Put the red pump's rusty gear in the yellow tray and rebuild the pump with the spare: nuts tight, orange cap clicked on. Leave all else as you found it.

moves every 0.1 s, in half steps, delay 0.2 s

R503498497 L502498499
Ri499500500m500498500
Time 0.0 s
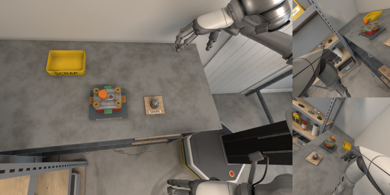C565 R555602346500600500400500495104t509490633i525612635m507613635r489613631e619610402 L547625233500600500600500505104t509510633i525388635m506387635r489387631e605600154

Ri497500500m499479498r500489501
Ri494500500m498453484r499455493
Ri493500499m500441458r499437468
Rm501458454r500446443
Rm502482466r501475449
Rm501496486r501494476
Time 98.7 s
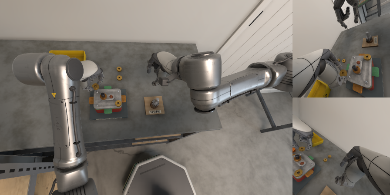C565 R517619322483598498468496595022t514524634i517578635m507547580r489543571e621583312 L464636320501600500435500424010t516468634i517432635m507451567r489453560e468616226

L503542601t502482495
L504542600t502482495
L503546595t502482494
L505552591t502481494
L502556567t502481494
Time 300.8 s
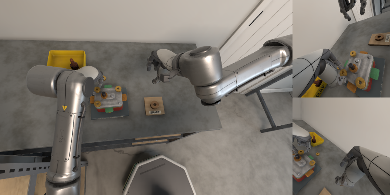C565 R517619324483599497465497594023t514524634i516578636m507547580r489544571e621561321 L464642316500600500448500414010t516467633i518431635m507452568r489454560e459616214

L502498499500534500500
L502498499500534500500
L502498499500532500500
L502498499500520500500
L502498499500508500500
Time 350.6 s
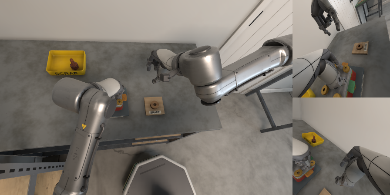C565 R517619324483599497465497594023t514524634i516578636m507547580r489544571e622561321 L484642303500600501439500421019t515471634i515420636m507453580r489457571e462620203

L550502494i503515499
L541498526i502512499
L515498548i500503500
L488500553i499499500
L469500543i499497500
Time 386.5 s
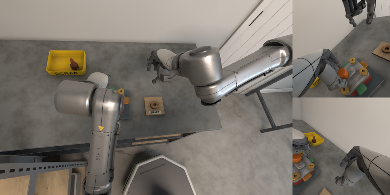C565 R517619324483599497465497594023t514524634i516578636m507547580r489544571e621561321 L474636308500600500488500401023t514477634i516422636m507453581r489457571e480627208

Lt500498500i500504499
Lt501496500i500506499
Li500505500
Lt501496500
Lt500499500i500501500m500500499
Lt500497499i500503499m500500497r500500498
L502496499t500496499i500504499r500500497
L502490499m500500497
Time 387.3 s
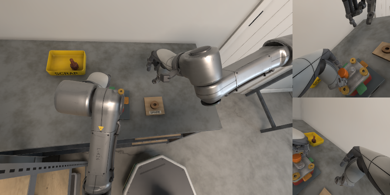C565 R517619324483599497465497594023t514524634i516578636m507547580r489544571e621561321 L474636308500600500488500401017t515473634i517427635m507453579r489457571e480627208

L502486499t500497500i500503500m500500497r500499498
Lt500497500r500499498
hold
L500496497t500496499i500504499
hold
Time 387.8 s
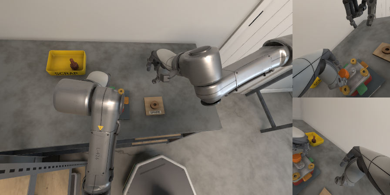C565 R517619324483599497465497594023t514524634i516578636m507547580r489544571e621561321 L474635308500600500488500401016t515472634i516428636m507453575r489456567e479627209

hold
hold
L503476497t500498500i500502500
L500456497t500499500i500501500
L486448502t500501500i500499500
L468454506500500497500t499504500i500495500m500500502r500500501
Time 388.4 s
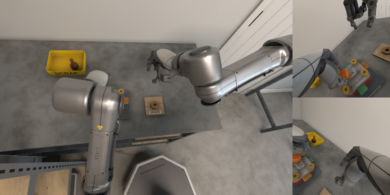C565 R517619324483599497465497594023t514524634i516578636m507547580r489544571e621561321 L474630308500600500488500401014t515471634i516429635m507453575r489456567e478626211

L440462513500498494500t499507500i500492500r500501503
L414470517499496493500t498509500i500490500m500500502r500501504
L399476519500496494500t498511500i500490500m499500502e450468531
L398478520500496494500t498510500i500490500m499500503r500500502
L402480519500496494500t499506500
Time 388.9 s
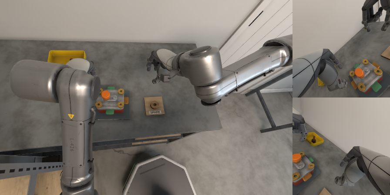C565 R517619324483599497465497594023t514524634i516578636m507547580r489544571e621561321 L457622312504600500489500401029t513481634i516418636m507453578r489457570e468619217

L407480518500496494500
L422488514502496496500i500499500
L443496510502496496500
L473500505
hold
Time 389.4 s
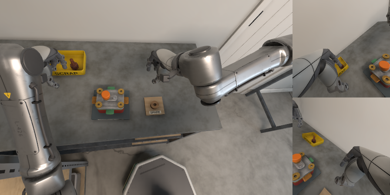C565 R517619324483599497465497594023t514524634i516578636m507547580r489544571e621561321 L436619317510599500492501400039t512487634i516411636m506453580r489457571e457611222

L503498497
hold
hold
hold
hold
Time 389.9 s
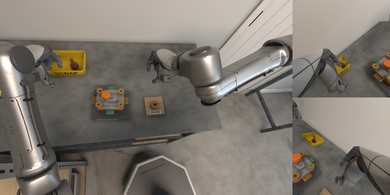C565 R517619324483599497465497594023t514524634i516578636m507547580r489544571e621561321 L434619317510599500493501400039t512487634i516411636m506453580r489457571e456611222

hold
hold
hold
hold
hold
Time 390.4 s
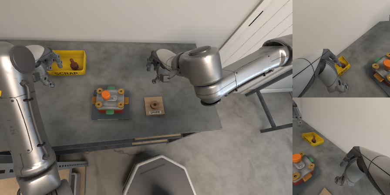C565 R517619324483599497465497594023t514524634i516578636m507547580r489544571e621561321 L434619317510599500493501400039t512487634i516411636m506453580r489457571e456611222

hold
hold
hold
hold
hold
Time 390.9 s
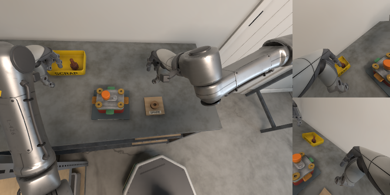C565 R517619324483599497465497594023t514524634i516578636m507547580r489544571e621561321 L434619317510599500493501400039t512487634i516411636m506453580r489457571e456611222

done
